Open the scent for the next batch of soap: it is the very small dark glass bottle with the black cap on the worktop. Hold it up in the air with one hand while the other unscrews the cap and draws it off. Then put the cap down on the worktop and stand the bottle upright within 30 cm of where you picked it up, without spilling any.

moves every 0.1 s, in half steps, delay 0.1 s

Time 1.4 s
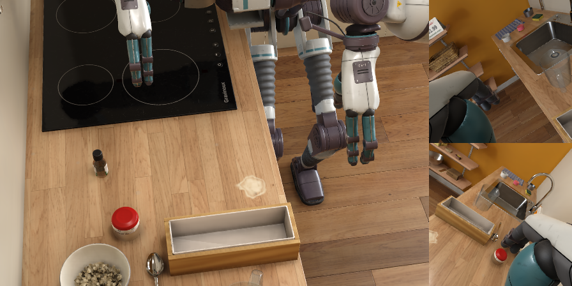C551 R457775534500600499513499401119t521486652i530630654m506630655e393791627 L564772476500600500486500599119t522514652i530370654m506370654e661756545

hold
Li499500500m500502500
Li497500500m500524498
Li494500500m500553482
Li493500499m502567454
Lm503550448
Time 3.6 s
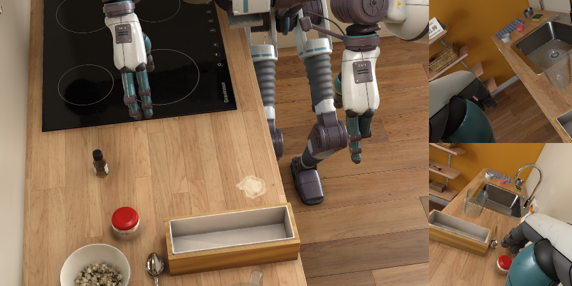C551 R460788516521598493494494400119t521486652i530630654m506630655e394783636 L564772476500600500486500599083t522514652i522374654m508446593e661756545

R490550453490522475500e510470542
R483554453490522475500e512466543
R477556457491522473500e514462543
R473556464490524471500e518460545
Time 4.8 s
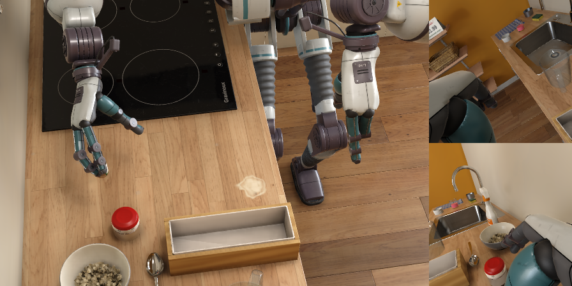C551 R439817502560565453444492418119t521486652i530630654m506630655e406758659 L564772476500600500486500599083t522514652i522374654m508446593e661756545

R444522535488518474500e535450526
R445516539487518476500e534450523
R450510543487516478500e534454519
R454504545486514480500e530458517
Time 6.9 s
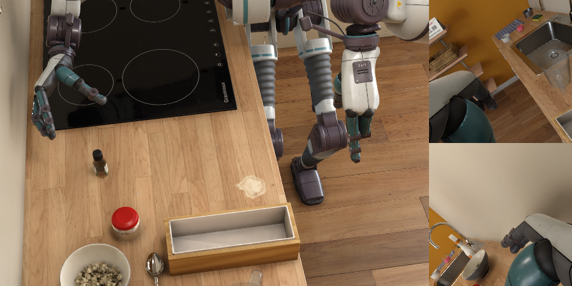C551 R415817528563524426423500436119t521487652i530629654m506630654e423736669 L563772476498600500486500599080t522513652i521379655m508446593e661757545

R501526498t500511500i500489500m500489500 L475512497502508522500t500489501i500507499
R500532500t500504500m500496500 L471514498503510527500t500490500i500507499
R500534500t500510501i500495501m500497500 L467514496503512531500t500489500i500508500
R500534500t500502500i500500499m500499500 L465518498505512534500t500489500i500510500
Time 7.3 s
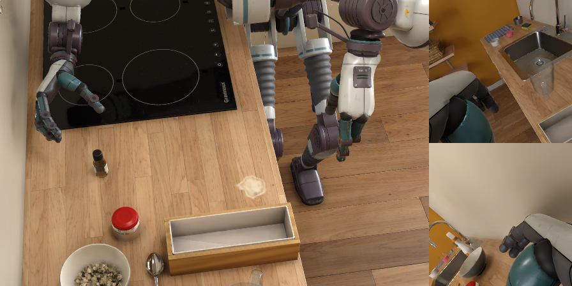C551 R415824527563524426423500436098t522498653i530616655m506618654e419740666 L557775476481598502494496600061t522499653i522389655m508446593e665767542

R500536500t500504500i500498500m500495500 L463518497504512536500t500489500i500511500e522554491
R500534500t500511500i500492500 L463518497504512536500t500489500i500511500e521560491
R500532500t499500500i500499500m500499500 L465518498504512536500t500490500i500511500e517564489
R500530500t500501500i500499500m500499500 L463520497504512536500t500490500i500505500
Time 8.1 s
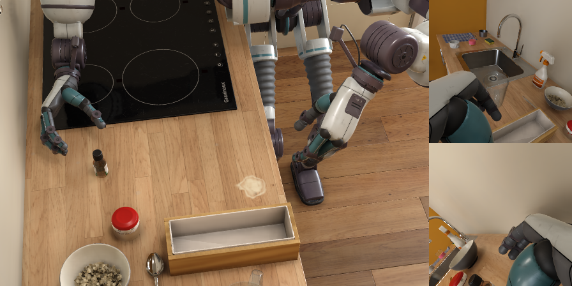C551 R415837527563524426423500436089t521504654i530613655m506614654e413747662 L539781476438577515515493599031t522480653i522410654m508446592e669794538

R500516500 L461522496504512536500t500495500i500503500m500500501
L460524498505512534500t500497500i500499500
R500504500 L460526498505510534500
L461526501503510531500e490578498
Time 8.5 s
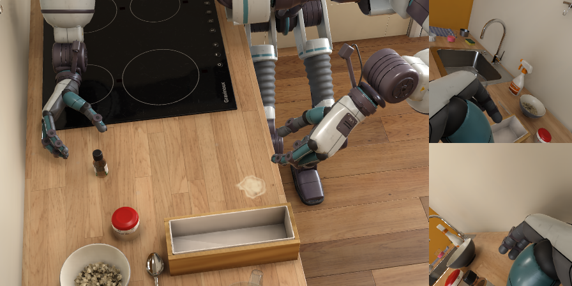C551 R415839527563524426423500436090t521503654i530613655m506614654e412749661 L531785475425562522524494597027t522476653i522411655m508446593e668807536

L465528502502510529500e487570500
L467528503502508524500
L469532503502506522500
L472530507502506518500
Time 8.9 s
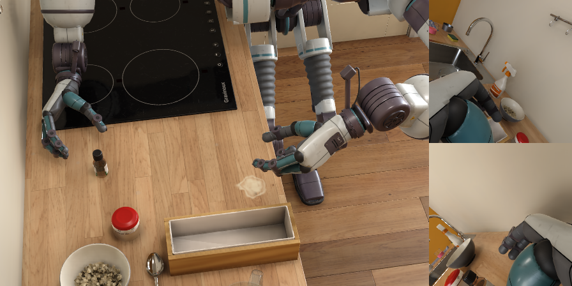C551 R415839527562524426423500436090t521503654i530613655m506614654e412749661 L522790476415544529532498595029t522476653i522408655m508446593e664825536

L478528507503504514500
L487518506501502509500
hold
hold
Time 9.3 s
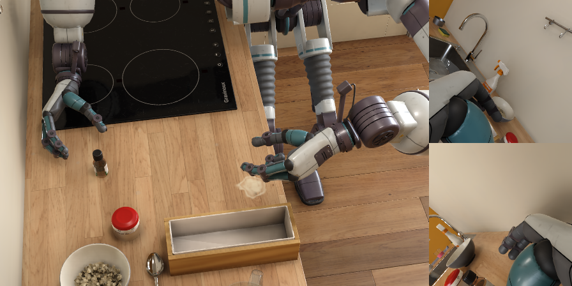C551 R415839527563524426423500436090t521503654i530613655m506614654e412749661 L518795477412536532534500594029t522476653i522408655m508446593e663832536

hold
R510506485t500501500i500497500m500497500
R522510470t500505500i500494500m500493500
R531516456t500508500i500491500m500490500
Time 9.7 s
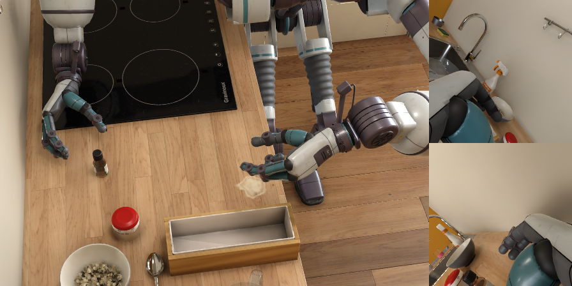C551 R416840525563524426424500436088t521503654i530612655m506612654e410750659 L519794478412536532534500594029t522476653i522408655m508446593e663832536

R533518450t500510500i500490500m500489500
R532518454t500509500i500489500m500489500
R527514461t500509500i500489500m500489500
R522510470t500509500i500489500m500489500
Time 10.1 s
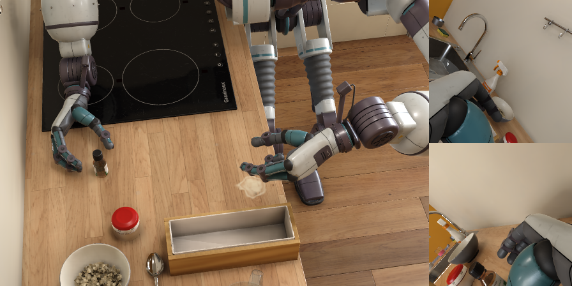C551 R423844516563524426424500436064t522514654i530599655m506599655e405756652 L518795477412536532534500594029t522476653i522408655m508446593e663832536

R517508478t500509500i500495500m500495500
R509504488t500509500i500495500m500495500
Rt500503499i500495499
R500500500t500499500i500498500m500499500
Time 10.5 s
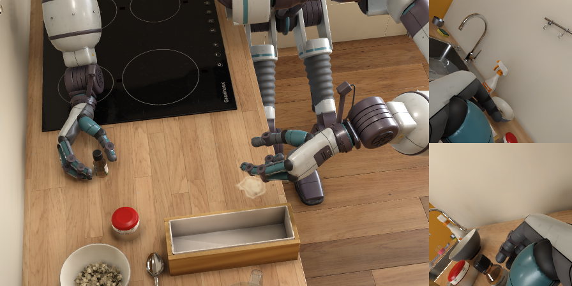C551 R425845512563524426423500436045t522525654i530591655m506591655e404757649 L518795477412536532534500594029t522476653i522408655m508446593e663832536

Rt500501500i500498500m500498500
Rt500504500i500496500m500495500
Rt500506500i500495500
Rt500506500i500495500m500495500
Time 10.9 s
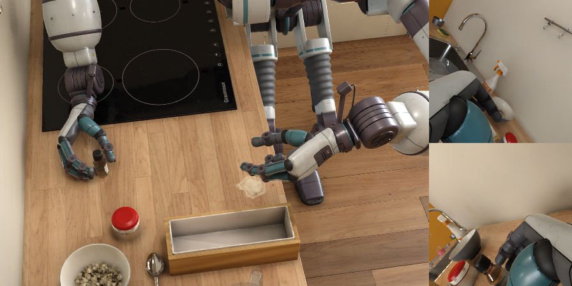C551 R425845512562524426423500436039t522526653i530586655m506587655e404758649 L518795477412536532534500594029t522476653i522408655m508446593e663832536

Rt500505500i500495500m500495500
Rt500505500i500495500m500495500
Rt500505500i500495500m500495500
Rt499500500i500498500m499500500
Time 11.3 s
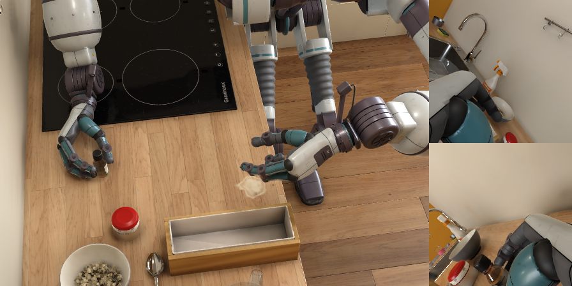C551 R425845512562524426423500436029t522531654i530581655m506581655e404758649 L518795478412536532534500594029t522476653i522408655m508446593e663832536

Rt500510498i500495499m500497499
Rt501519495i500490497m500495498
Rt502525493i500486495m501492497
hold
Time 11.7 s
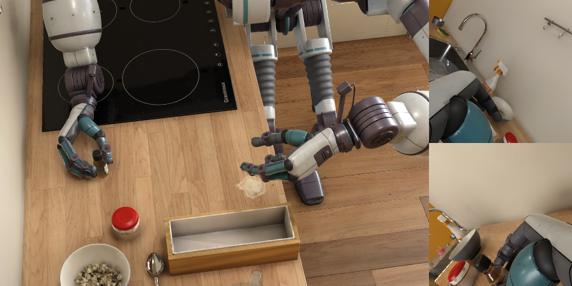C551 R425845512562524426423500436026t522533653i530580655m506581655e404758649 L518795478412536532534500594029t522476653i522408655m508446593e663832536

Rt502524493i500484495m500490497
hold
hold
hold
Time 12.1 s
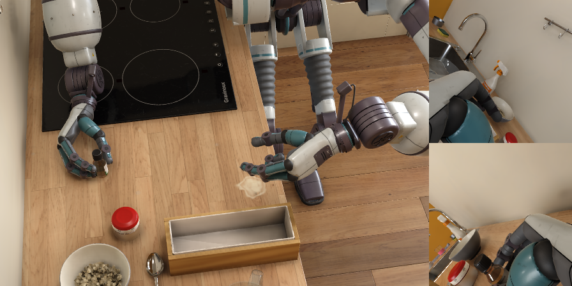C551 R425845512562524426423500436025t522534653i530579654m506580655e404758649 L518795478412536532534500594029t522476653i522408655m508446593e663832536

R500486500500498500500
R501468498500496500500e509492521
R506450496500490500500
R517442494500486500500 L500498500
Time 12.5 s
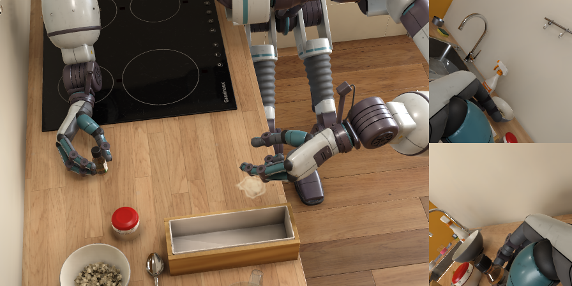C551 R426841511564524427425500434025t522533653i531579654m505580655e405757651 L518795477412536532534500594029t522476653i522408655m508446593e663832536

R539438482498478499500
R561442474498472499500
R577456465500470500500
R587470460500470500500
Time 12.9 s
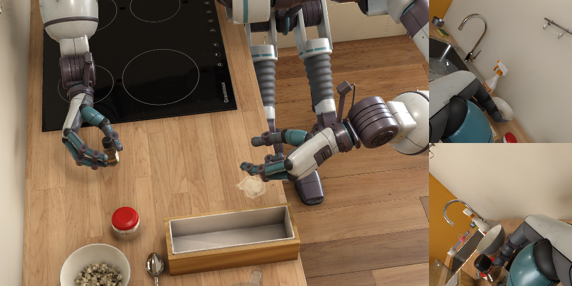C551 R436828508575524439437500422025t522533653i531579654m505580655e406755654 L518794477412536532534500594029t522476653i522408655m508446593e662832536

R594476460498470499500
R596480461498470499500
R596480461498468499500
R596480459498468499500
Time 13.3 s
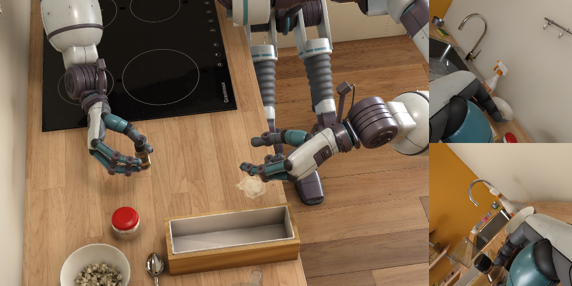C551 R458823499588524459458499409025t522533653i531579654m505580655e403757641 L518794477412536532534500594029t522476653i522408655m508446593e662832536

R596480459498470499500
R594480460498470499500 L500502500
R589480462499472497500 L492504504
R581482466499474497500 L480510508
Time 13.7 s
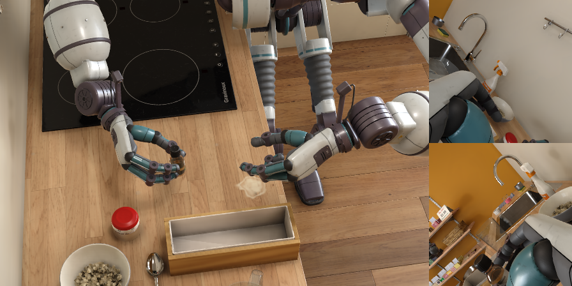C551 R476819492595523477477499403025t522533653i531579654m505580655e402758628 L518795477412536532534500594029t522476653i522408655m508446593e662832536

R571484471498478499500 L468514512
R558488475498482499500 L460518515e481500493
R548490479500486500500 L456520516
R538492484501488498500 L456520516
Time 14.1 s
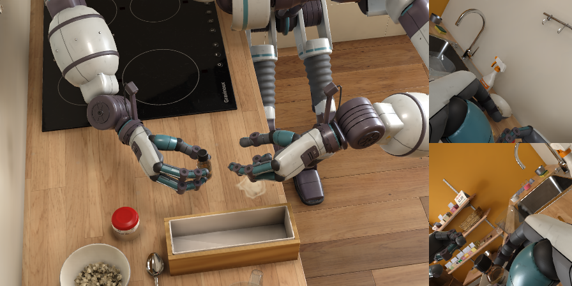C551 R490816487597523492492498400025t522533653i531579654m505580655e403759614 L511798480412536532534500594029t522476653i522408655m508446593e659832535

R522494491 L460520515
R508498496 L465516513
L472512511
L478510509
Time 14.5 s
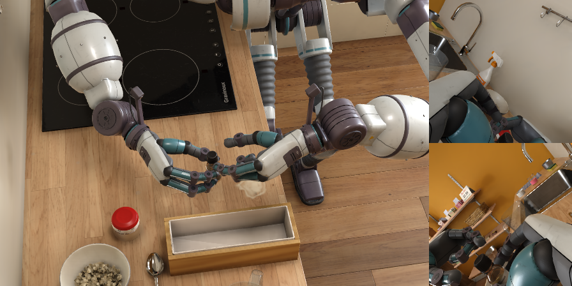C551 R495815485597522496496499400025t522533653i531579654m505580655e404759608 L503802483412536532534500594029t522476653i522408655m508446593e655834534

L488506504
hold
L502500501
hold
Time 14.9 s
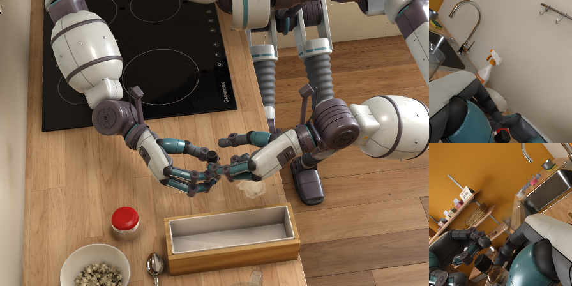C551 R494815485597522496496498400025t522533653i531579654m505580655e404759608 L501803484412536532534500594029t522476653i522408655m508446593e653835533

L499500502t500499500i500501500
L493506502t500495500i500505500
L489512502
L486514503i500505500
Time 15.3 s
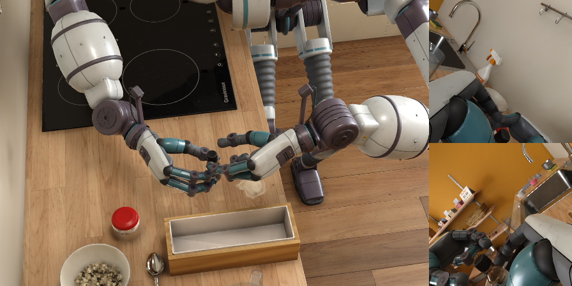C551 R495815485597522496496498400025t522533653i531579654m505580655e404759608 L500804484412536532534500594025t522474653i522410655m508446593e652835533

L488510504t499496500i500505500
L492506504t499496500i500505500
Lt500496500i501505500
Lt500496500i501505500
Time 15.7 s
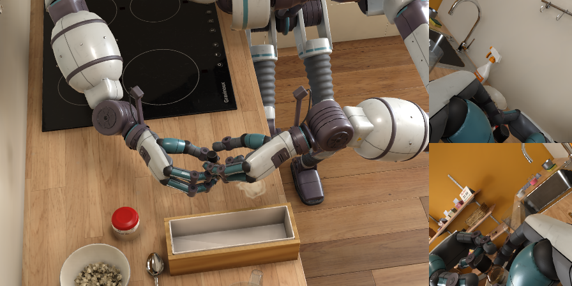C551 R494815485597522496496498400025t522533653i531579654m505580655e404759608 L498806485412536532534500594017t521469653i523417655m508446593e651836533

Rt503524493i499485495m501490496 Lt500496500i500505500
Lt500495500i500505500
Lt500495500i500505500
Lt500495500i500501500
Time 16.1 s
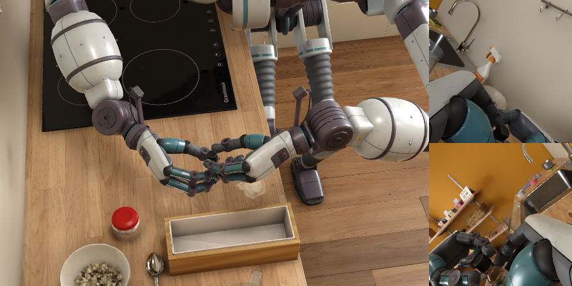C551 R494815485597522496496498400025t522533653i530579654m506580655e404759608 L498806485412536532534500594010t521464653i523421655m508446593e651836533

Lt500495500i500499500
Lt500497499i501505499
Lt501493498i502511497m500500497
Lt501489496i503517495m500501496
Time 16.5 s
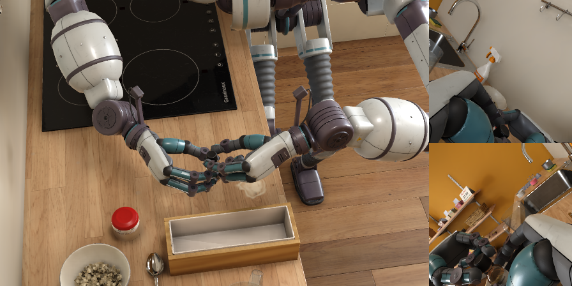C551 R494815485597522496496498400025t522533653i530579654m506580655e404759608 L498805485412536532534500594007t522462653i523421655m508446593e651836533

Lt501487496
Lm500500496
Lm500500496
Rt503529491i499483494m500490496 Lt501483495i502518494m500500496
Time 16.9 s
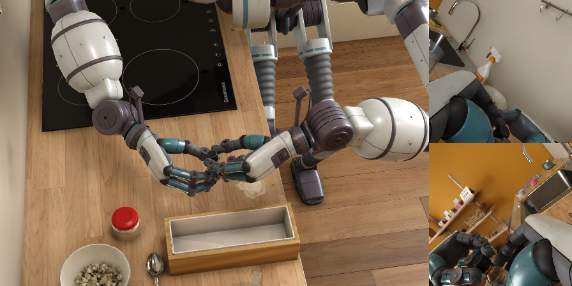C551 R494815485597522496496498400025t522533653i530579654m506580654e404759608 L498806485412536532534500594006t522461653i524423655m508446588e651836533

Rt504537486i499477491m500487494 Lt503472490i505529489m500500496
Rt505539485i499476491m501486494 Lt504464486i506536484m500500496
Lt505464485i505536483m501500496
L500496500500498500500m501500497
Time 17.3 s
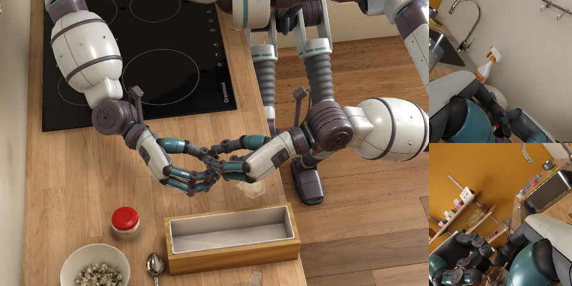C551 R494815485597522496496498400025t522533653i529578654m506579654e404759608 L498806485412536532534500594005t522461653i529425655m508446583e651836533

Rt505539485m500486495 L501500503500488500500m500499497e508492501
L502502507500478500500i507535484
L502500507500472500500
L502502507500468500500t507464485m500499499
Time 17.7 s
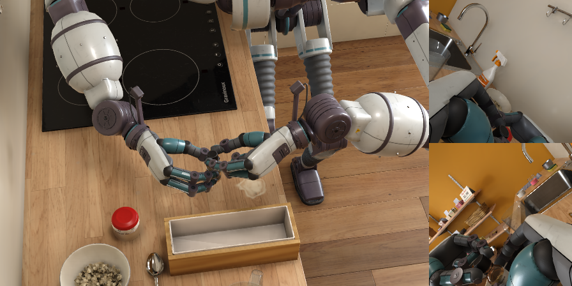C551 R495815485597522496496498400025t521534653i529579654m506580654e404759608 L498805485409536523524500597005t520460653i524424655m509445580e652836533

L500502506498468499500
L500502506498468499500e479520499
L500500506500468500500
L500500506500468500500t509466486i507537483
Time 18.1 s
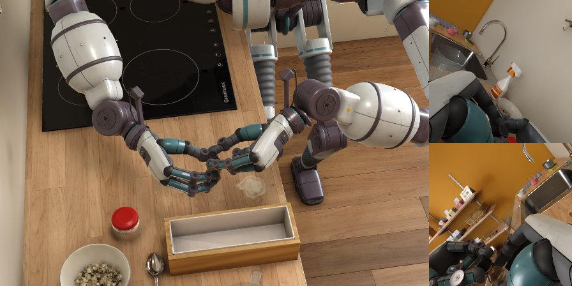C551 R495815485597522497497498400025t520535653i529579655m506581655e404759608 L498806486407536502502500600005t518459652i523423655m509444579e650840534

L500500506500468500500
Rt507537486i500474490m501483493 L498502506500470500500e464508493
L499500504500480500500
hold
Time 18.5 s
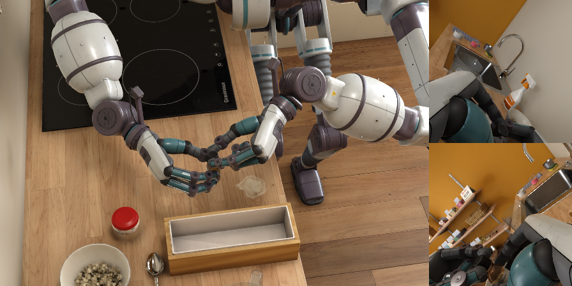C551 R495815485597522497497498400025t520535653i529580655m507581655e404759608 L498805486408536482481499598004t518458652i525423655m509444579e642843533

Lt510468487
L503502499498498499500
hold
hold
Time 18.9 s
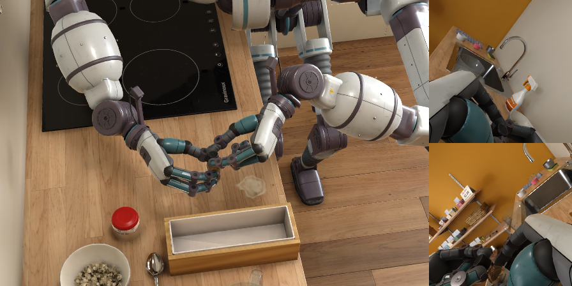C551 R495815485597523497497498400025t520535653i529580655m507581655e404759608 L498805486408536482480500598004t519458652i525423655m509444579e642843533

Rt507534488i500476491m500485494 Lt510470488i505535484
Rt506529491i500479493m500487495 Lt510475491i504531487
Rt506526492i500481494 Lt510478493i503528489
Rt505523493i500483494m500488495 Lt508481494i500526489
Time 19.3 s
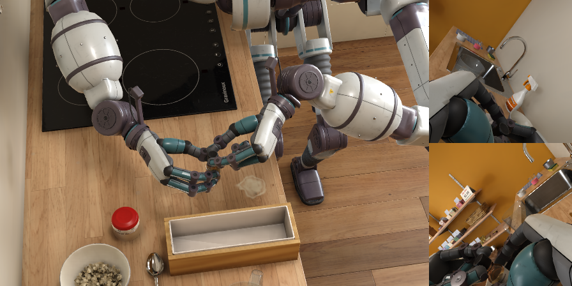C551 R494814485597522496497498400025t521535653i529580655m506581655e404759608 L498806486408536482480499598004t524458652i533423656m509444579e642843533

Rt505521494i500484495 Lt505483495i495525490
Rt504520495m500489496 Lt507484495i502523491
Rt504521495 Lt506488497i501517495
Rt504523494i499483494 Lt502496499i501506499
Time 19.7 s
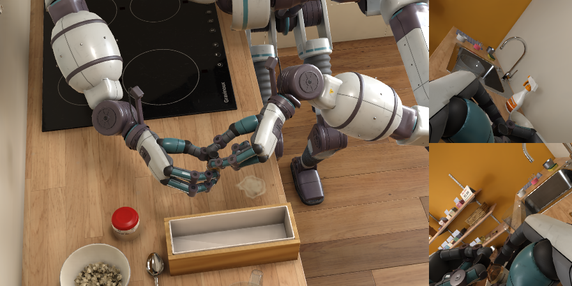C551 R495815485597522497497498400025t522534653i530580655m506580655e404759608 L498805486408536482480500598005t522459652i525423655m509444579e642843533

Lt500499500i501500500
Lt500501500i501500500
Li501500499
Lt500501500
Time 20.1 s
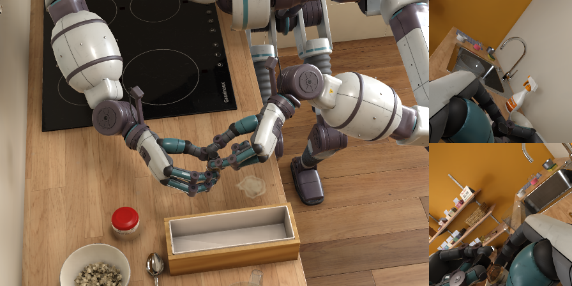C551 R495815485597522496496498400025t523533653i529579655m506579654e404759608 L498806486408536481480500598007t522460652i525419656m509444579e642843533

Lt500503500i500499499
Rt502525492 Lt500508500i499494499m500501504
Lt499513501i497491499m500500507
Lt500513501i496489499m500500507
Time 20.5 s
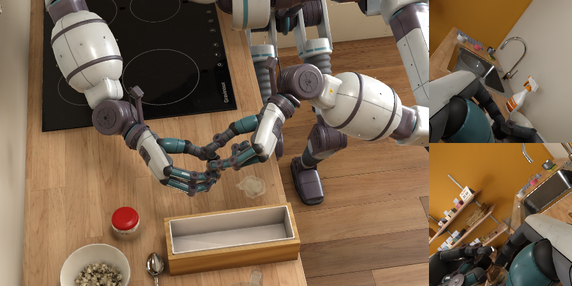C551 R494815485597522496496498400025t524533654i528579654m506578654e404759608 L498806486408536481480500598014t522465652i525416655m509445581e642843533

Lm500500508
Rt500525493 Li498497500m500500507
Lt500502500m500501506
Li500501500
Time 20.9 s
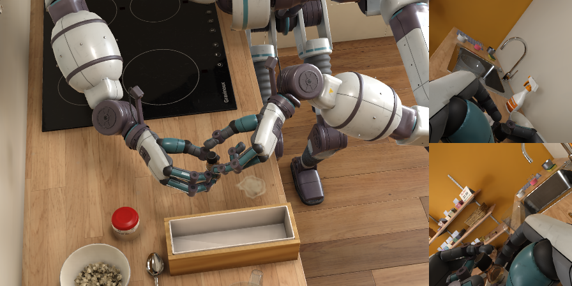C551 R494815485597522496496498400025t523533653i528579654m506579654e404759608 L498806486409536481480500598029t522476653i522407655m509445591e642843533

hold
hold
L500500500500502500500
L501500498500512500500
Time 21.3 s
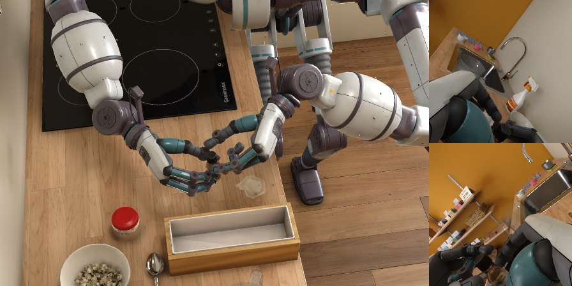C551 R494815485597522496496498400025t523533653i528579654m506579654e404759608 L498806486408536481480500598028t521476653i522408654m509446592e642843533

L501500496500524500500
L502498494500530500500
L503498492500530500500
L503498492500530500500e535474502
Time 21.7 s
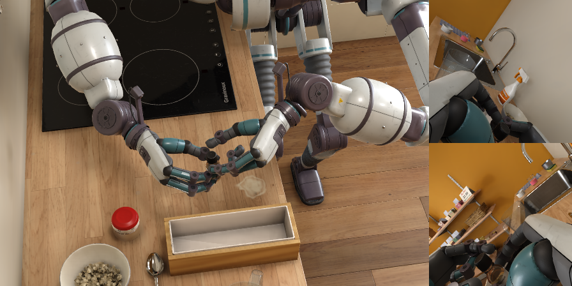C551 R494815485597522496496498400025t523533653i528579654m506579654e404759608 L498806486407536499499500600029t521476653i522408654m509446592e648841533

L502500494500532500500e532468501
Rt500525493 L502498494500532500500
L500500494502532501500
L501498492501530503500
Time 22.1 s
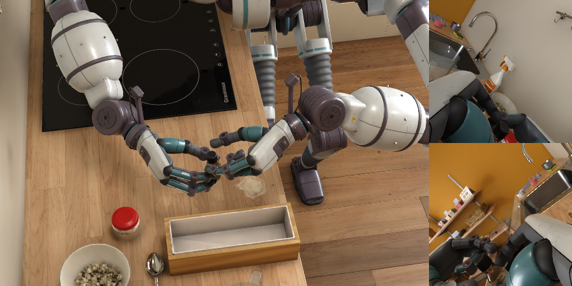C551 R495815485597522496496498400025t522533653i528578654m506579654e404759608 L498806486409537517519500598029t521476653i522408654m509446592e652836533

L501498492499528502500e506476496
L501498496499518502500e503482497
hold
hold
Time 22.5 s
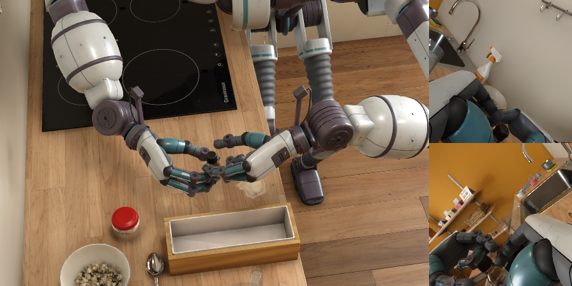C551 R494815485597522496496498400025t522533653i528578654m506579654e404759608 L498806485412536532534500594029t521476653i522408654m509446592e654832533

L500500500
Lt500498500i500501500
L500500496t500495500i501504500
L498500493
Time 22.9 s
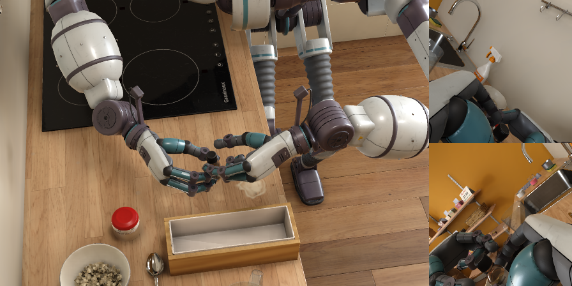C551 R494815485597522496496498400025t522533653i528578654m506579654e404759608 L498806485412535532534500594028t521475653i522408654m509446592e654832533

Rt499525493i501485496 L498500495t500495500i501504500
Lt500496500i500504500
Lt500496500i500504500
Lt500496500i500504500
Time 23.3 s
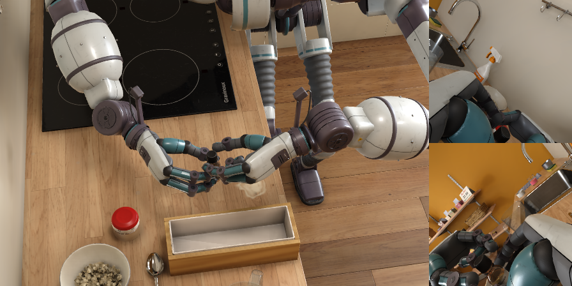C551 R494815485597522496496498400025t520533653i530578655m506579655e404759608 L498806484412535532534500594019t522470653i523413654m509446592e653832533

Lt500496500i500504500
Lt499496500i500504500
Lt499496500i500504500
Lt500501500i501504500
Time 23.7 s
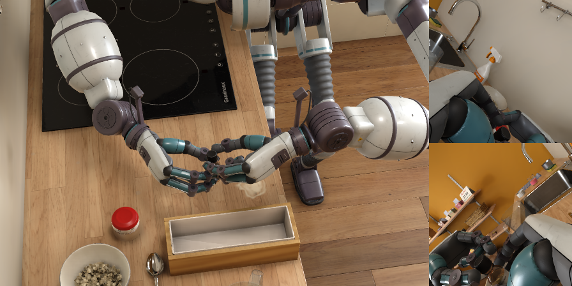C551 R494815485597522496496498400025t520533653i530578655m506580655e404759608 L498806484412535532534500594013t521466653i523418655m509446592e653832533

Rt502525493 Li500504500
Li500504501
Li500504500
Li501505500
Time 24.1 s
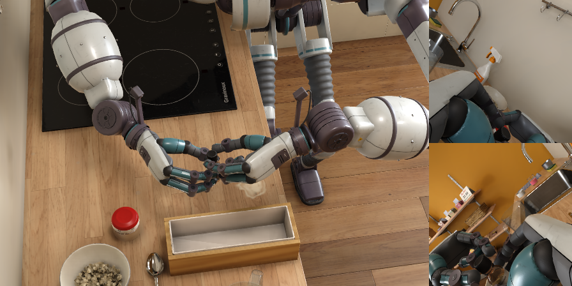C551 R494815485597522496496498400025t520533653i530578655m506580655e404759608 L498806484412535532534500594012t521467653i523422655m509446593e653832533

Li501507500
Lt500499500i500501500
Lt500493499i500505498m500500499
Rt504525493 Lt501488497i502509496m500500496
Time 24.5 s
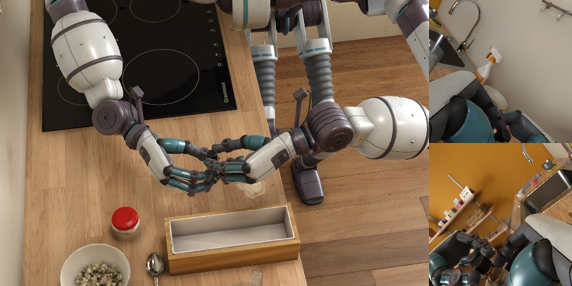C551 R494815485597522496496498400025t520533653i530578655m506580655e404759608 L498806484412535532534500594010t521467653i524426655m509446592e653832533

Lt501490498m500500497
Lt500498500i500503500m500501500
Lt500503501i500499501m500500503
Lt500503500
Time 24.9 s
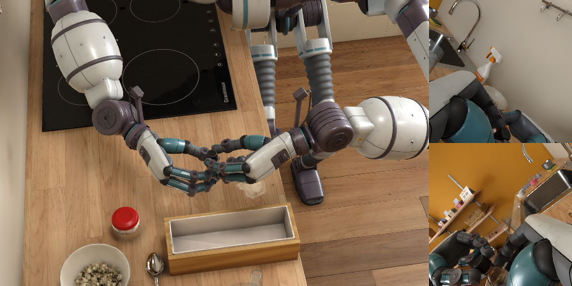C551 R494815485597522496496498400025t521533653i530578655m506579655e404759608 L498806484412535532534500594009t521466654i524425656m509447591e653832533

Lt500503500i500499500
Lt500503500i499499500
Lt500504500i499497500
Lt500505500i499492499
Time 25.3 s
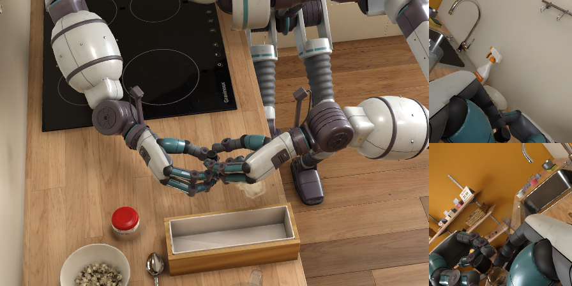C551 R494815485597522496496498400025t521533653i530578655m506579655e404759608 L498806484412535532534500594014t521469654i523423656m509446593e653832533

Lt500502500i499491499
Li499494499
Lt500498500
Lt500497500
